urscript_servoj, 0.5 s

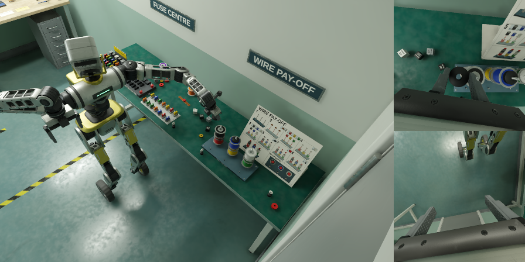R joints -4 128 40 111 -42 102 -138, 296 -274 437, 0 0 -100, 0 100 0, 110. L joints 81 50 -70 71 -125 104 94, 543 445 216, 7 41 -91, 98 -18 0, 42. Torso joints 426. Base. Camera 1166 -408 1315, -43 48 -77, 71 71 4
servoj([-0.0736, 2.2321, 0.7045, 1.9326, -0.7248, 1.7790, -2.4117]) # right
rq_move(0) # right
servoj([1.4175, 0.8684, -1.2163, 1.2460, -2.1766, 1.8160, 1.6423]) # left
rq_move(158) # left
set_torso([0.426])
set_base([0.000, 0.000, 0.0000])

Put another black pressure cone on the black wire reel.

servoj([-0.0735, 2.2302, 0.7036, 1.9326, -0.7252, 1.7797, -2.4126]) # right
servoj([1.4737, 0.6520, -1.2472, 0.8726, -2.2410, 1.7093, 1.5204]) # left
rq_move(181) # left
